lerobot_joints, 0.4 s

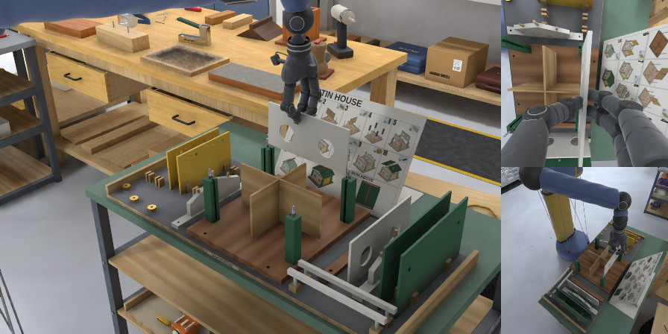R joints 95 40 -110 77 -71 6 123, 917 -359 293, 7 3 -100, 99 8 7, 0, tips 0 -12 175, 15 10 177, -15 10 177. Torso joints 887. Base. Camera -175 -1377 968, 58 65 -49, 73 -68 -3
{"j1.pos": 95.3, "j2.pos": 39.7, "j3.pos": -109.8, "j4.pos": 77.1, "j5.pos": -70.8, "j6.pos": 6.1, "j7.pos": 123.4, "grip.pos": 0, "thumb_x.pos": 0.0, "thumb_y.pos": -12.0, "thumb_z.pos": 175.4, "index_x.pos": 15.2, "index_y.pos": 9.9, "index_z.pos": 177.2, "middle_x.pos": -15.2, "middle_y.pos": 9.9, "middle_z.pos": 177.3, "t1.pos": 886.6, "forward.pos": 0.0, "left.pos": 0.0, "turn_left.pos": 0.0}

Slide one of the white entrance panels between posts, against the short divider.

{"j1.pos": 94.5, "j2.pos": 40.1, "j3.pos": -109.6, "j4.pos": 77.7, "j5.pos": -69.6, "j6.pos": 5.0, "j7.pos": 123.8, "grip.pos": 0, "thumb_x.pos": 0.0, "thumb_y.pos": 16.5, "thumb_z.pos": 158.6, "index_x.pos": 15.2, "index_y.pos": -12.2, "index_z.pos": 166.0, "middle_x.pos": -15.2, "middle_y.pos": -13.2, "middle_z.pos": 165.9, "t1.pos": 886.6, "forward.pos": 0.0, "left.pos": 0.0, "turn_left.pos": 0.0}
